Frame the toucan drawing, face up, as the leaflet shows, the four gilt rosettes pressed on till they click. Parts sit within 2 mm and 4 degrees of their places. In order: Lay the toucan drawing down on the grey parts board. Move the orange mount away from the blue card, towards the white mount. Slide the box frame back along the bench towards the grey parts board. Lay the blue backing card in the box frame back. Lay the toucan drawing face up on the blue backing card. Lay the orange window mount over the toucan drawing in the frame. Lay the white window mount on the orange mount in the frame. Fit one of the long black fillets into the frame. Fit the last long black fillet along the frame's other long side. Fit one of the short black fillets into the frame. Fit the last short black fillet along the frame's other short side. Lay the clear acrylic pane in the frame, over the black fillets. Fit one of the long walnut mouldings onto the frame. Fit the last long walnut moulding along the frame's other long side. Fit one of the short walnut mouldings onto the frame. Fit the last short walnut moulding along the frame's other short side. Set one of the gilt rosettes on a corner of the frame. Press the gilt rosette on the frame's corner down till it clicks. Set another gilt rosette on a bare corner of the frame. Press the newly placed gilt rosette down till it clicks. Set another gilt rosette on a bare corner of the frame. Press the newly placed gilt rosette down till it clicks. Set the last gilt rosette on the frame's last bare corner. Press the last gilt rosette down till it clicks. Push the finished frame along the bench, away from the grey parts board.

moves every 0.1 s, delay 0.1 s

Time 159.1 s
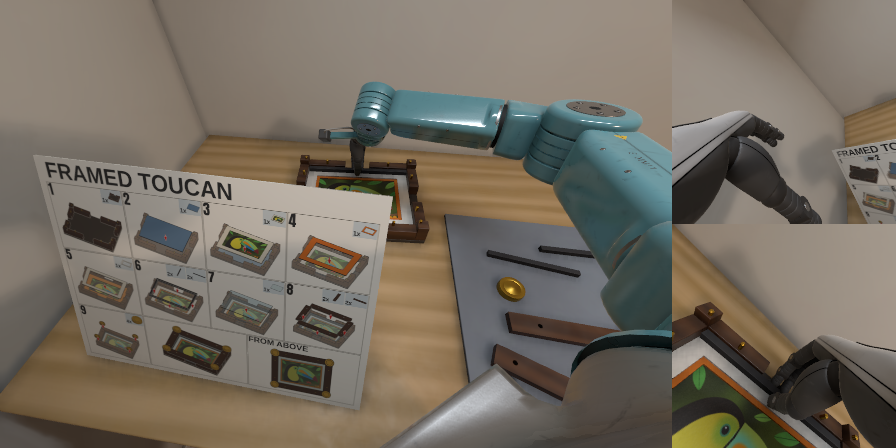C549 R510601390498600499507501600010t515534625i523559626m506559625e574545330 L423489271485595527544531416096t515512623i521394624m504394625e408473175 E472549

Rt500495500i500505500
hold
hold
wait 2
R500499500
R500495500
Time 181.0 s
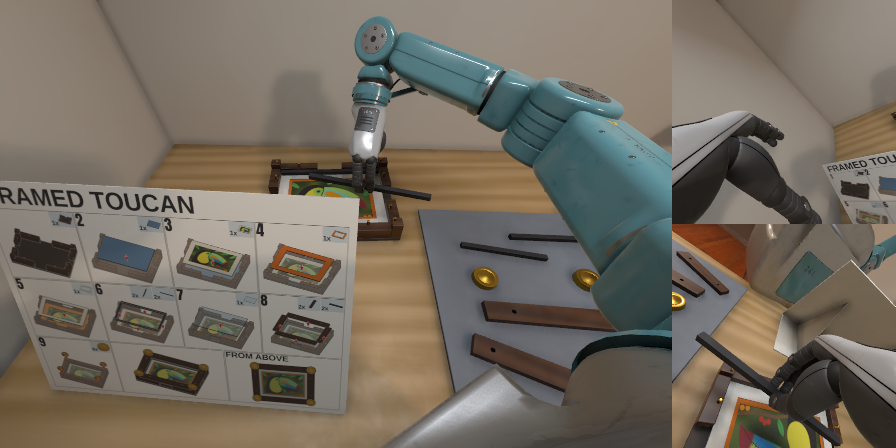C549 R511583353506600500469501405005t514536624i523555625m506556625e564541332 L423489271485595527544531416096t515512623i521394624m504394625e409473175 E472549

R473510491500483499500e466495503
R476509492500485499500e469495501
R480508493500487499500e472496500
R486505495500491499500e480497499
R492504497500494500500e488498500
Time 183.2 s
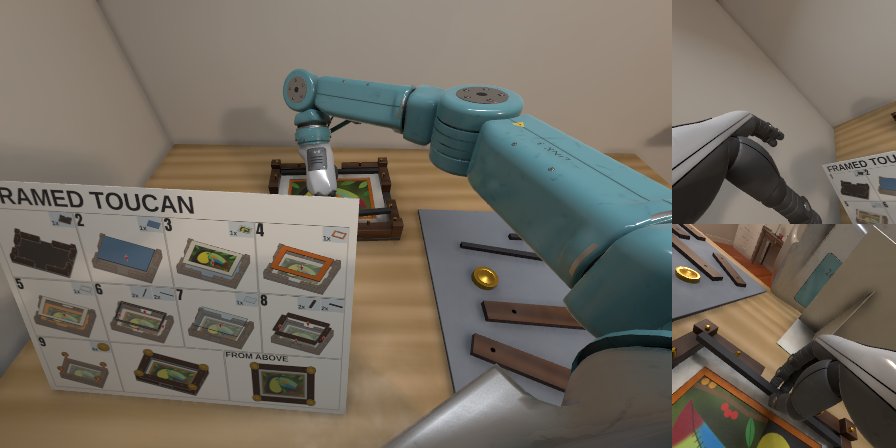C549 R494597347513599497500497400005t514535624i523555625m506556625e539542332 L423489271485595527544531416096t515512623i521394624m504394625e408473175 E472549

R500507500500501505500
R501507500500500507500
R501507500500500506500
R501505498
R501503496500500501500
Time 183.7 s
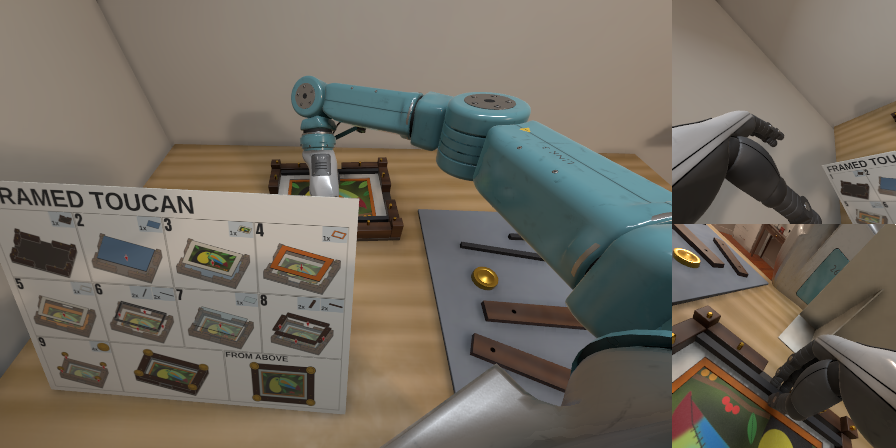C549 R494600347504600497499497400005t515535624i523555625m506556625e543544332 L423489271485595527544531416096t515512623i521394624m504394625e408473175 E472549

R501500495
R501500496
R500500497
R500500499
hold
hold
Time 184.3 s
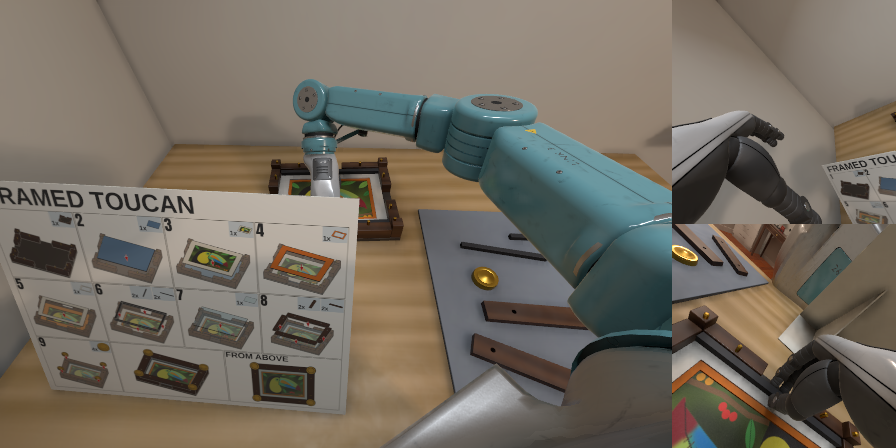C549 R495601345504600497499497400005t514535624i523555625m506556625e546545333 L423489271485595527544531416096t515512623i521394624m504394625e408473175 E472549

Rt500506498i500498499m500497499
Rt501500500i500499500m500499500
Rt500499500i500501500m500501500
Rt500499500i500502500m500502500
Rt500498500i500503500m500503500
Rt500498500i500503500m500503500
Rt500494500i500507500m500506500
Rt501496500m500506500
Rt501498500i500505500
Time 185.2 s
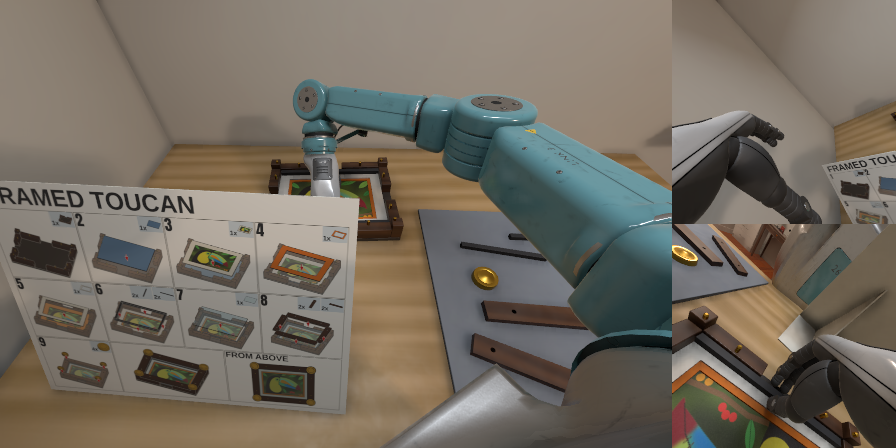C549 R495601345504600497499497400014t514531624i524559625m507560625e546545333 L423489271485595527544531416096t515512623i521394624m504394625e408473175 E472549

hold
R500497500
R501493500
R506487499
R514480497500501500500e519488502
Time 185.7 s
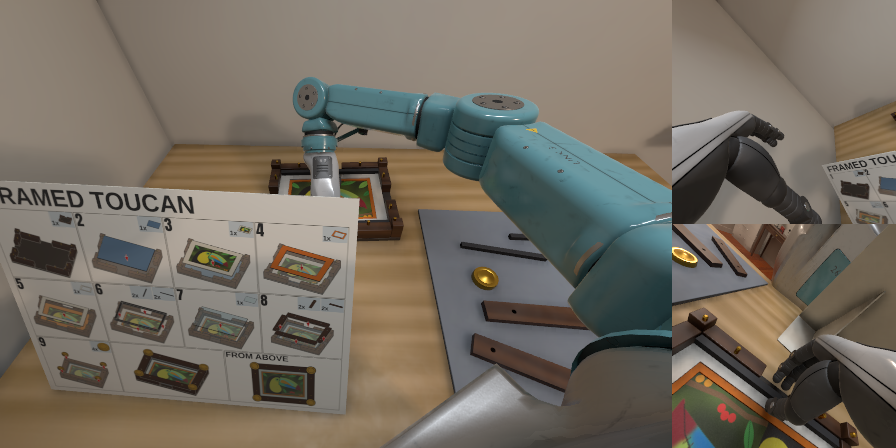C549 R495599345504600497499497400021t515529624i524564625m507565625e547544333 L423489271485595527544531416096t515512623i521394624m504394625e408473175 E472549

R524477496500502500500e530486502
R535477495500502501500
R542479493500503501500
R546480492500503500500
R548485492500503500500
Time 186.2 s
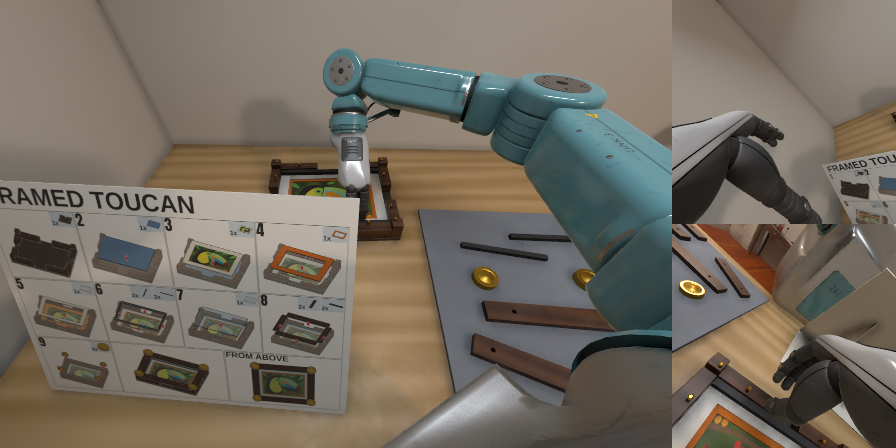C549 R509588343503600498496498400021t515529624i524564625m507565625e564539333 L423489271486595527544531416096t515512623i521394624m504394625e408473175 E472549

R550489492500503500500
R551494492499503500500e547494481
R551497491499503500500
R551500491500503500500
R551503491500503500500
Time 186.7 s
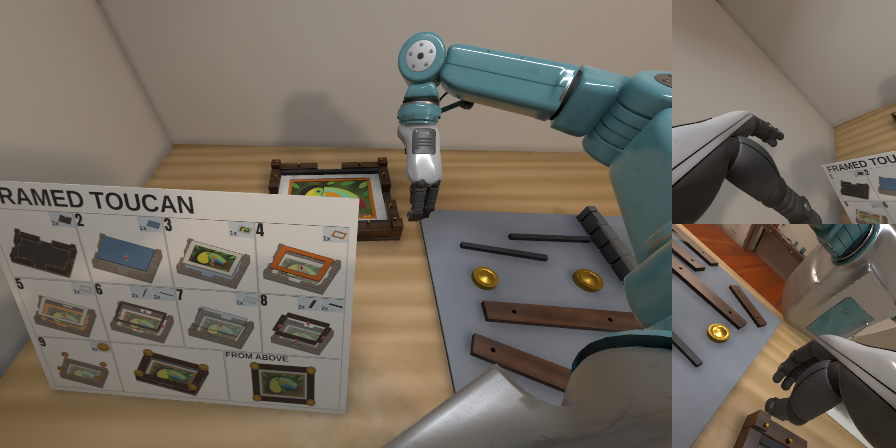C549 R538583338502600498490498401021t515529624i524564625m507565625e594536321 L423489271486595527544531416096t515512623i521394624m504394625e408473175 E472549

R550506492500503500500
R548511492500503500500
R546517492500503500500
R545523492500504500500
R542523493501503500500
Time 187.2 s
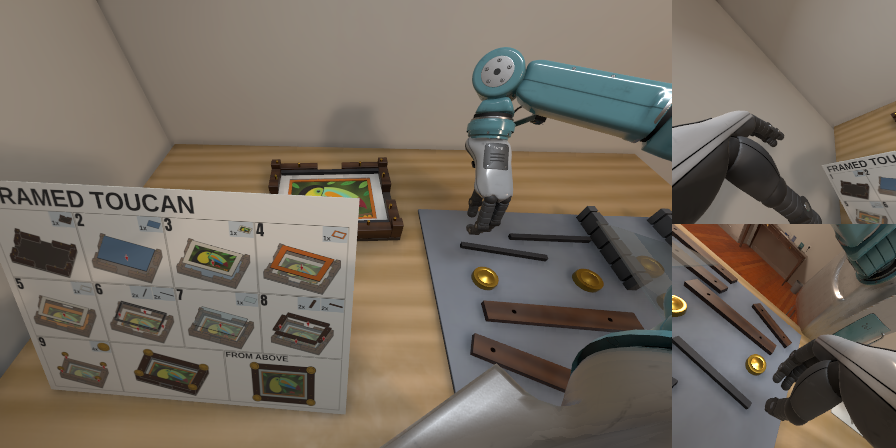C549 R564589334501600499484499401021t515529624i524564625m507565625e610536306 L423489271486595527544531416096t515512623i521394624m504394625e408473175 E472549

R536521494501502500500
R527516496501502500500
R518510497
R510505498
R504502499
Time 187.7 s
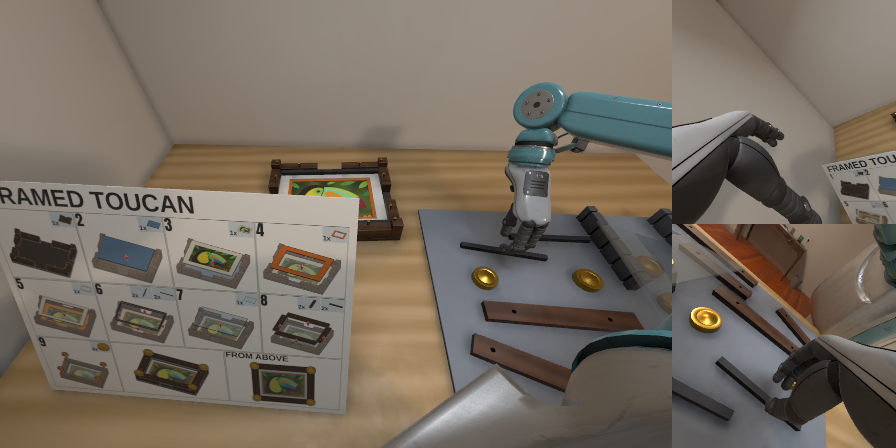C549 R579597331500600500480500402021t515529624i524564625m507565625e616535299 L423489271485595527544531416096t515512623i521394624m504394625e408473175 E472549

R501501500
hold
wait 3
R499499500
hold
R499500500
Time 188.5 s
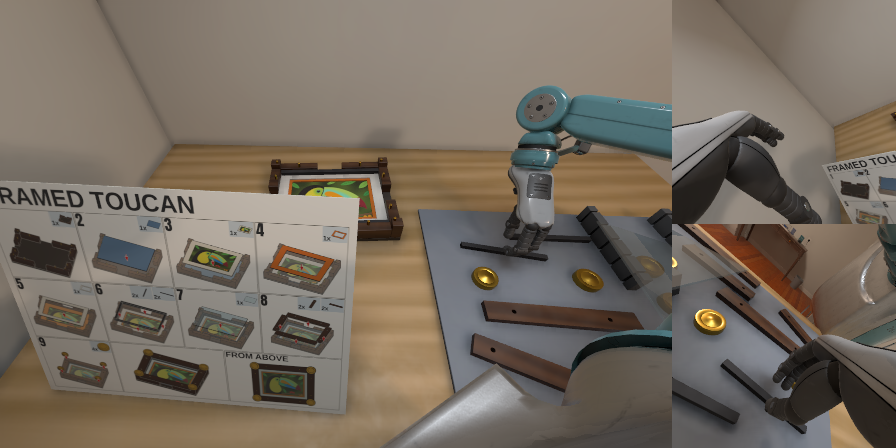C549 R579598331501600500480500402021t515529624i524564625m507565625e616535299 L423489271485595527544531416096t515512623i521394624m504394625e408473175 E472549

hold
hold
R500506500
R500512500500501501500
R500515500
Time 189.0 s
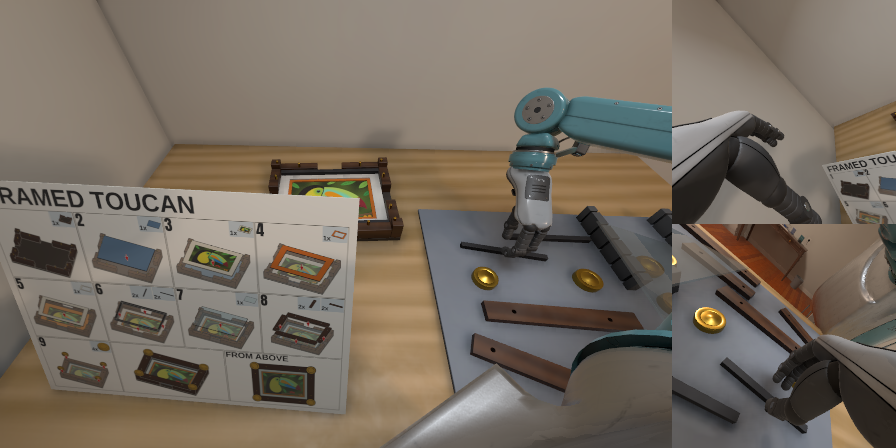C549 R579599331501600500480500402021t515529624i524564625m507565625e616535299 L423489271485595527544531416096t515512623i521394624m504394625e408473175 E472549

R500514500
R500509500
hold
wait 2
Rt500506500i500496500m500496500
hold
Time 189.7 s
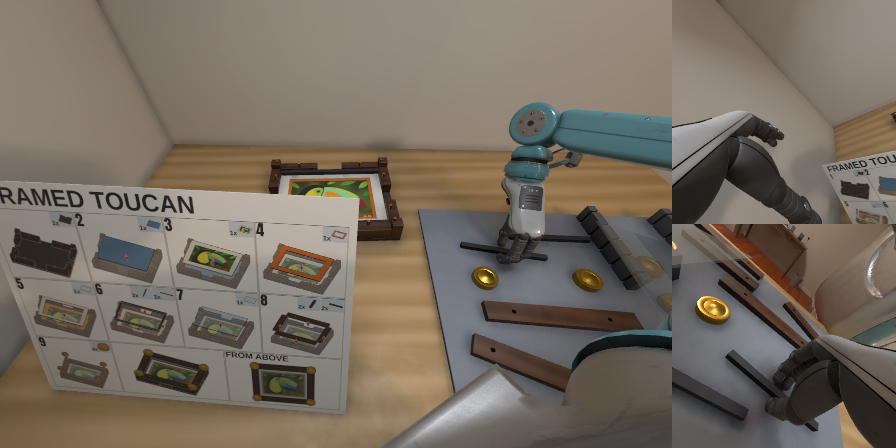C549 R579604331500600500479500402021t515529624i524564625m507565625e615536300 L423489271485595527544531416096t515512623i521394624m504394625e408473175 E472549

Ri500495500m500495500
Rt500505500i500495500m500495500
Rt500504500i500495500m500495500
Rt500505500i500495500m500495500
Rt500502499i500499499m500499499
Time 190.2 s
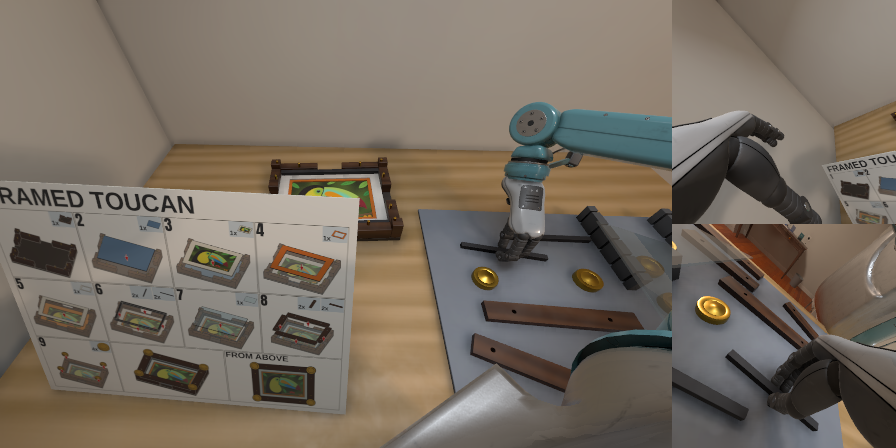C549 R579604331500600500479500402007t515535625i524558626m507558625e615536300 L423489271485595527544531416096t515512623i521394624m504394625e408473175 E472549

R500501500t500507497i499497498m500498498
Rt501512495i499495497m499496497
Rt501514495m499495497
R500497500t501512496
R499492500500501500500
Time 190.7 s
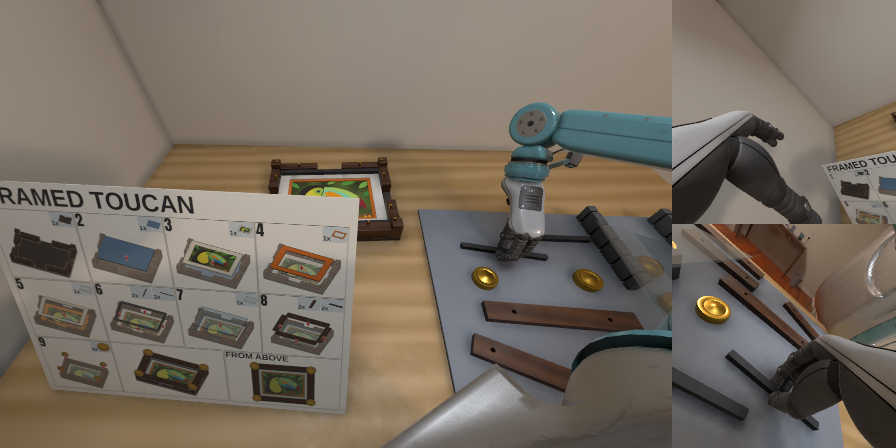C549 R579604331500600500479500402005t515537624i524557625m506558624e615536300 L423489271485595527544531416096t515512623i521394624m504394625e408473175 E472549

R495486503499503500500i498494498
R490480506499507500500m500495498
R485476510499511499500
R480477513499515499500
R477479515499518499500
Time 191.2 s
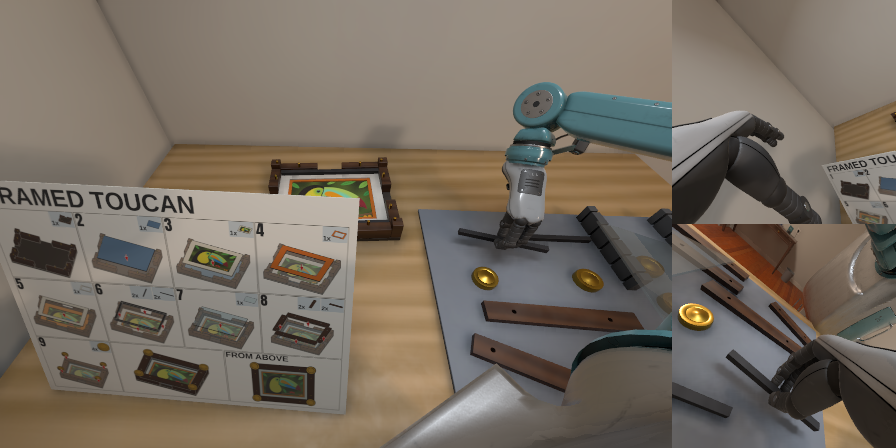C549 R575596333500600499470499405005t515537624i523557625m506558624e614535301 L423489271485595527544531416096t515512623i521394624m504394625e408473175 E472549

R475480516498519499500
R474481516498519499500
R473484517499519499500
R472489518499519499500e490498512
R471494519499519499500e487498515
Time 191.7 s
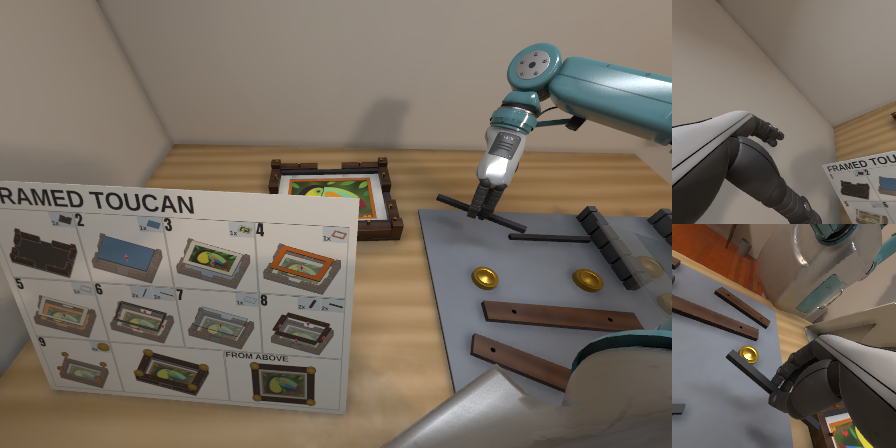C549 R562586341502600496440498420005t515537624i523557625m506558624e610536307 L423489271485595527544531416096t515512623i521394624m504394625e408473175 E472549

R470498519499518499500e487499514
R470500519498518499500
R470500520499519499500
R470501520499519499500
R470502519499519499500
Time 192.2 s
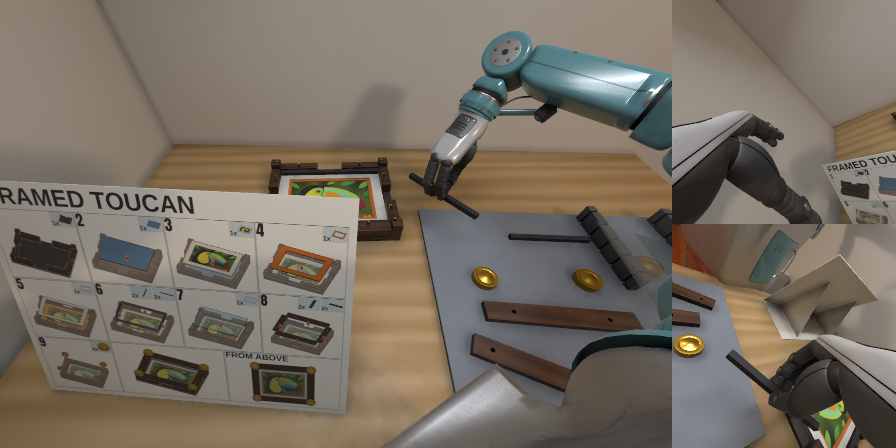C549 R546584352502600492416498445005t515537624i523557625m506558624e603536314 L423489271485595527544531416096t515512623i521394624m504394625e408473175 E472549

R470504519499519499500
R470506519499519499500
R470507519499519499500
R472508517500518499500
R475507515500516500500
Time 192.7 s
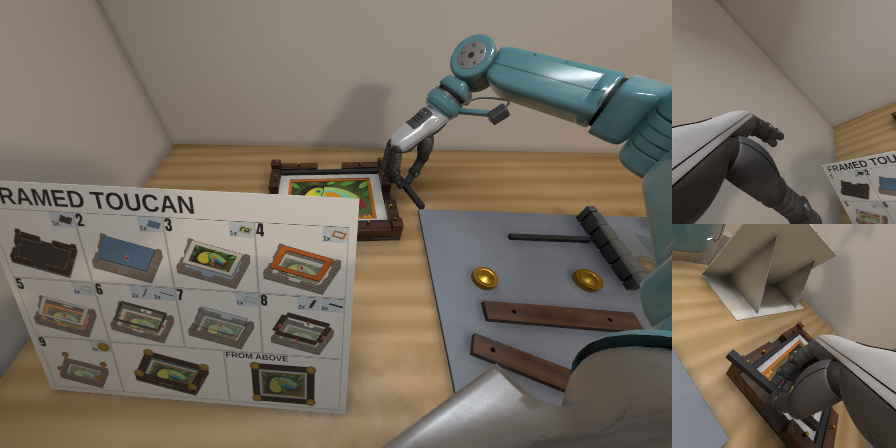C549 R528587363501599488402499480005t515537624i523557625m506558624e593538321 L423489271485595527544531416096t515512623i521394624m504394625e408473175 E472549

R481506512500512500500e491499506
R488504509500508500500
R493502505500504500500
hold
hold
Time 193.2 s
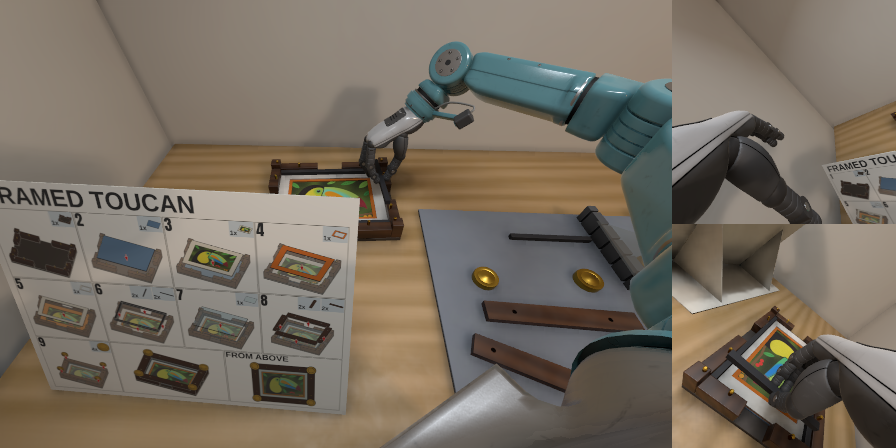C549 R521589367500599487400500497005t515537624i523557625m506558624e590537323 L423489271485595527544531416096t515512623i521394624m504394625e408473175 E472549

hold
hold
hold
R501500500
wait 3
R500508500500501499500
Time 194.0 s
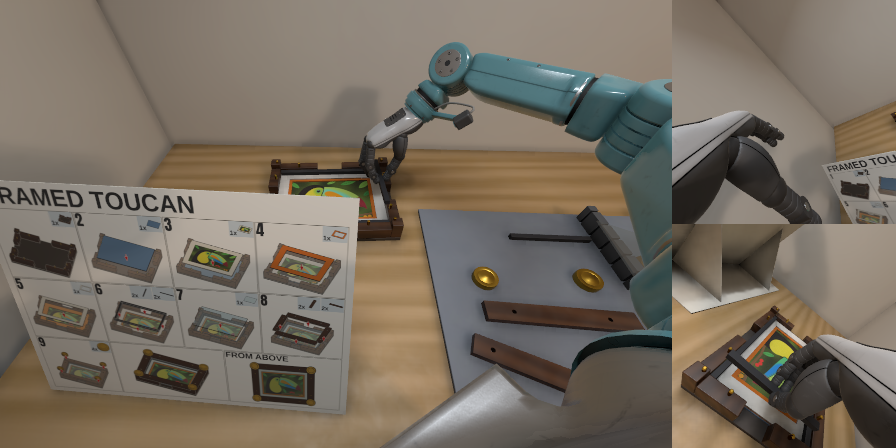C549 R521589367500599487400499497005t515537624i523557625m506558624e590537323 L423489271485595527544531416096t515512623i521394624m504394625e408473175 E472549

R500517500500501498500
R500520500500501498500
R500517501
R500511503501500499500
R499507505
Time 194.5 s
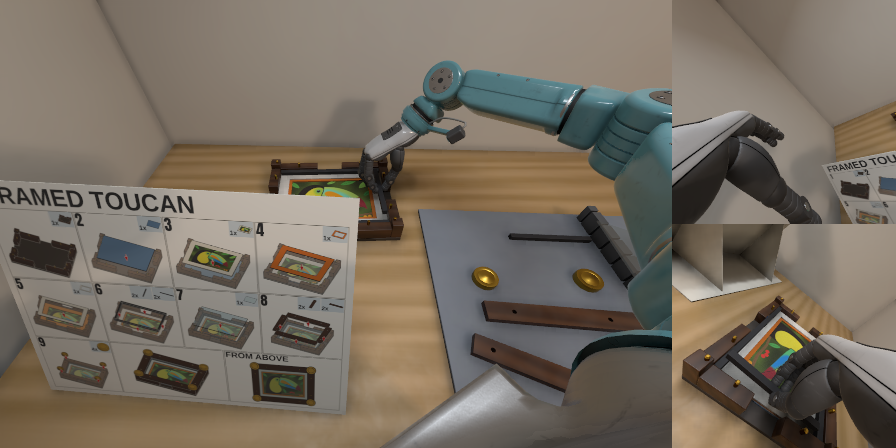C549 R521597368502599488400502498005t515537624i523557625m506558624e589540324 L423489271485595527544531416096t515512623i521394624m504394625e408473175 E472549

R500506504504500500500
R500506500507501500500
R501506498508501500500
R501506498508500500500
R502504499
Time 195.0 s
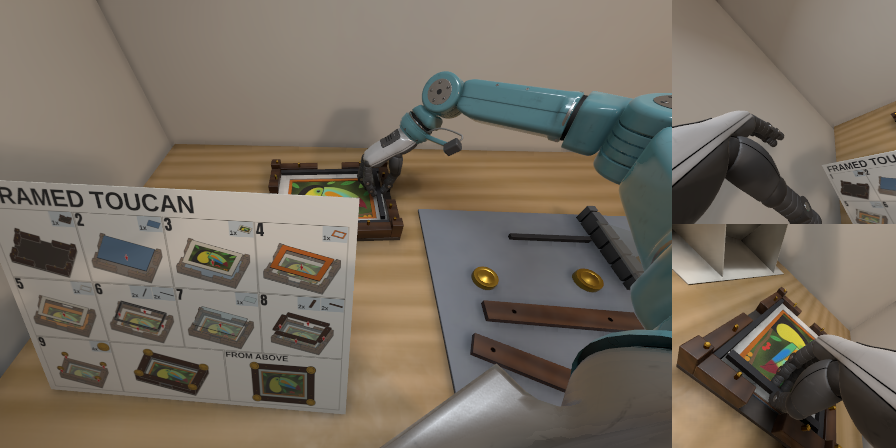C549 R521600369503600499400503499005t515537624i523557625m506558624e592540322 L423489271485595527544531416096t515512623i521394624m504394625e408473175 E472549

R504501499
R505500499
R505500499
hold
hold
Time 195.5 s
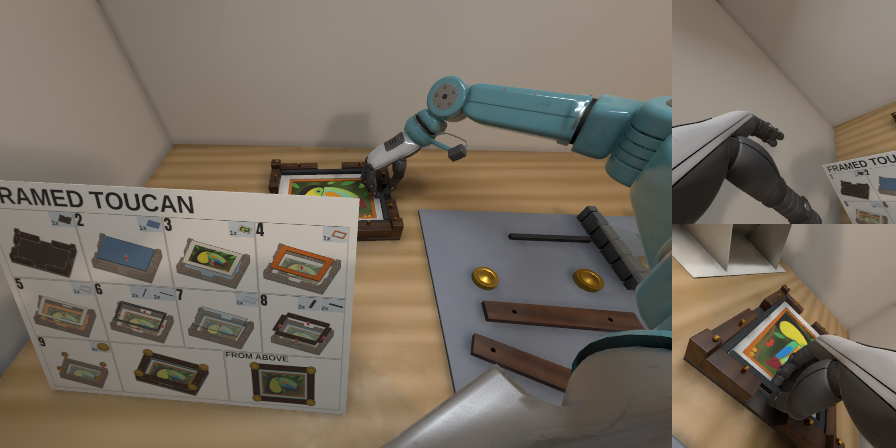C549 R523601368502600500400502499005t515537624i523557625m506558624e594540321 L423489271485595527544531416096t515512623i521394624m504394625e408473175 E472549

R501500500t501508498i500496499m500496499
Rt500503499i500499499m500499499
Rt500499500i500501500m500501500
Rt500498500
Rt500498500i500502500m500502500
Rt500497500i500502500m500502500
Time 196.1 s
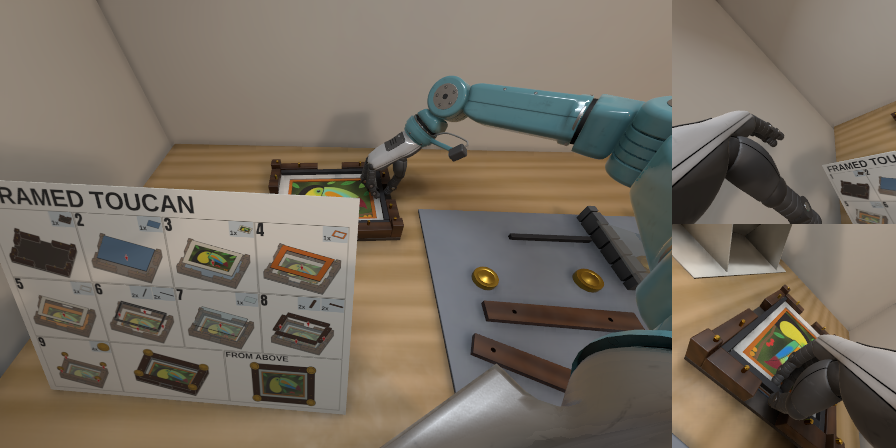C549 R523601368502600500400502499008t515536624i523559625m507560625e594540321 L423489271485595527544531416096t515512623i521394624m504394625e409473175 E472549

Rt500495500i500505500m500505500
Rt500495500
hold
Rt501497500
R500499500
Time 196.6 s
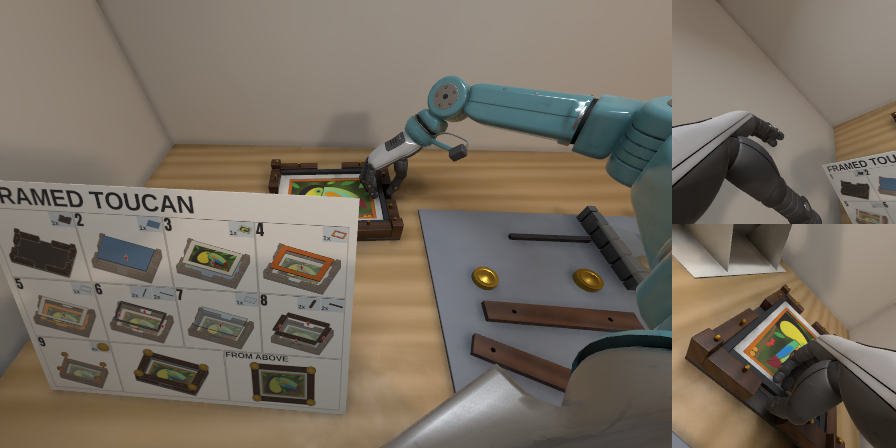C549 R523601368503600500400503499020t515530624i523564625m507565625e594540321 L423489271485595527544531416096t515512623i521394624m504394625e408473175 E472549

R501495500
R502490499500501500500
R507487497500505500500
R514486495500509500500
R523489492501513501500
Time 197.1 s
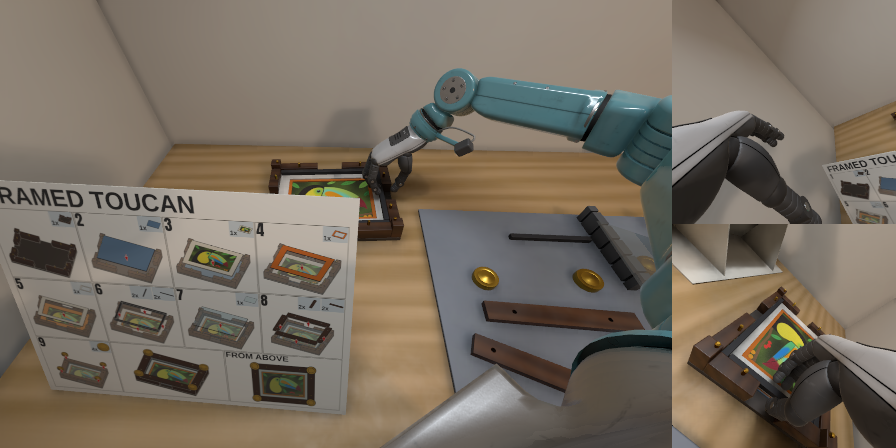C549 R526596367503600500400503505021t515529624i523565625m507565625e598538318 L423489271485595527544531416096t515512623i521394624m504394625e409473175 E472549

R530495489501516501500
R533499488500518500500
R533500488499519500500
R533500488500519501500
R534500488500519500500
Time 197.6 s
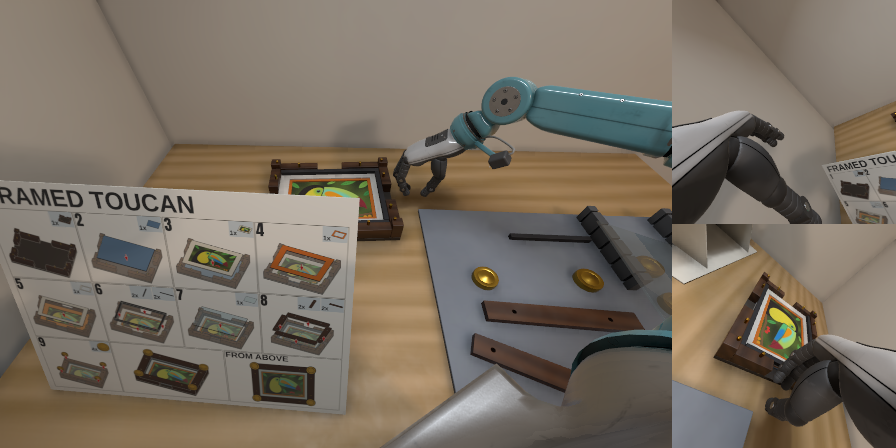C549 R543594361502600500407501537021t515529624i523565625m507565625e613535302 L423489271486595527544531416096t515512623i521394624m504394625e408473175 E472549

R535500488500520500500
R534500488500520500500
R534500487500519500500
R534501488500519500500e514496467
R534502488500519500500e512497467
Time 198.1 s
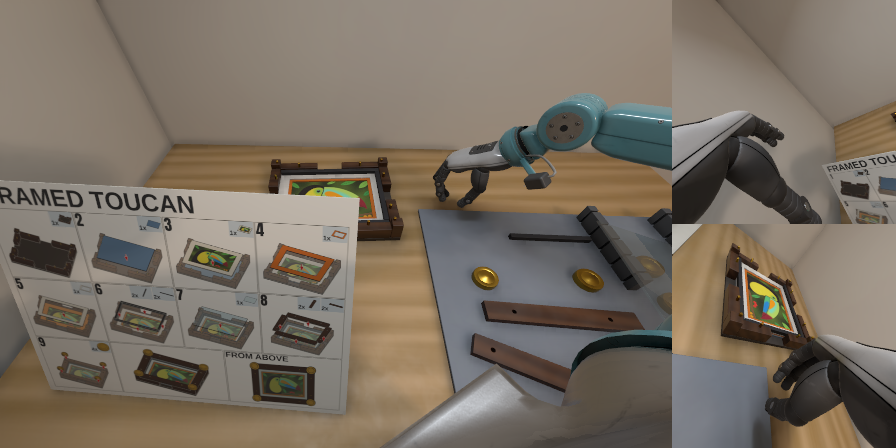C549 R560594355502600500424501565021t515529624i523565625m507565625e621532288 L423489271486595527544531416096t515512623i521394624m504394625e408473175 E472549

R533501488500519501500e510496467
R534502488500519500500e508495468
R534503488500519500500
R534503488500519500500
R534504488500519500500
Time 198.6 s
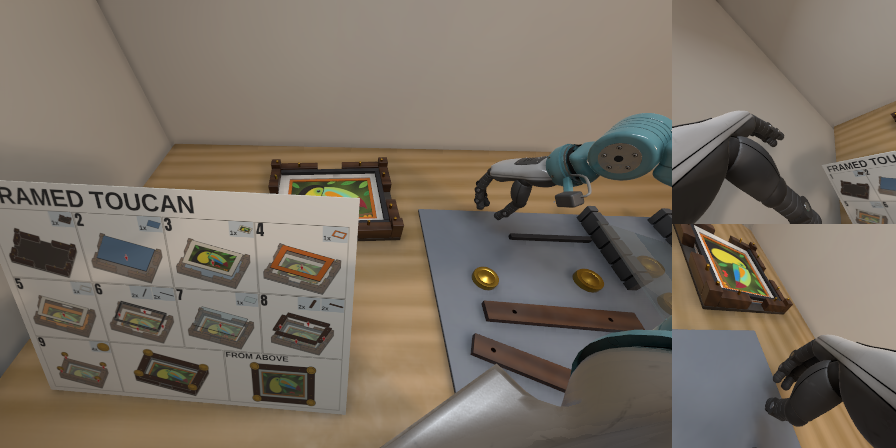C549 R579595348501600500454500589021t515529624i523565625m507565625e627529268 L423489271486595527544531416096t515512623i521394624m504394625e408473175 E472549

R533504488500519500500
R534503488500519500500e501500474
R534503488500519500500
R533503488500519500500
R530503489500518500500
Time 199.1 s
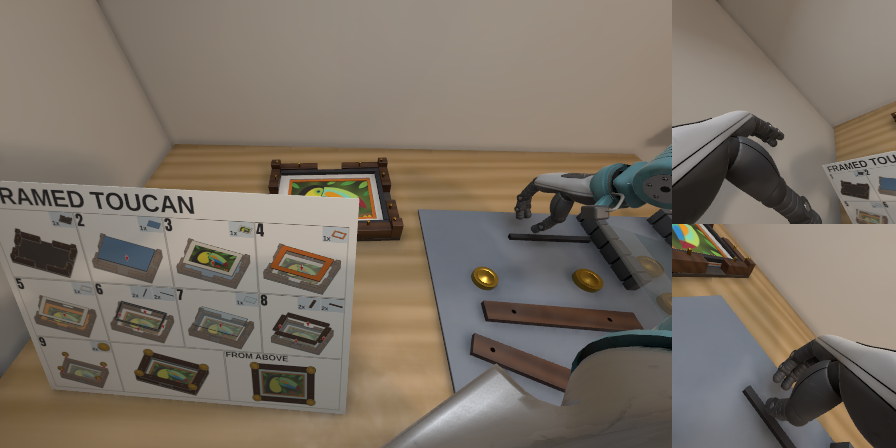C549 R597598342500600500488500599021t515529624i523565625m507565625e627528254 L423489271485595527544531416096t515512623i521394624m504394625e408473175 E472549

R526502491500515500500
R519502493500510499500
R512501496500507499500
R505501498
hold
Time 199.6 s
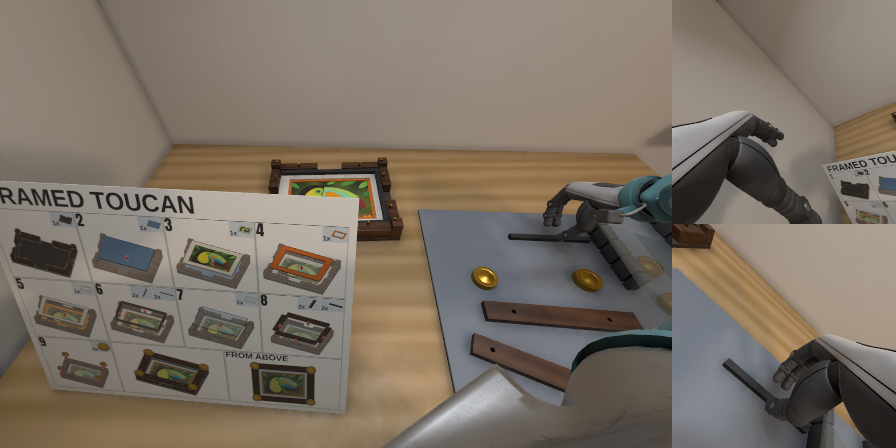C549 R606598339500600500506500600021t515529624i523565625m507565625e627529249 L423489271485595527544531416096t515512623i521394624m504394625e408473175 E472549

R500500500
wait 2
R500505500
R500511501
R500514501e501508502
R499513501
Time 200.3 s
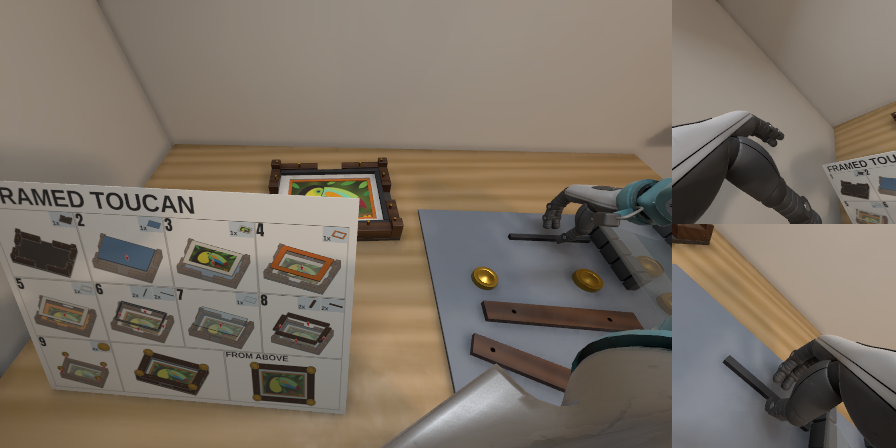C549 R606601339500600500506500600021t515529624i523565625m507565625e627529249 L423489271485595527544531416096t515512623i521394624m504394625e408473175 E472549

R500508500
R500503500
hold
hold
Rt500504500i500496500m500496500
hold
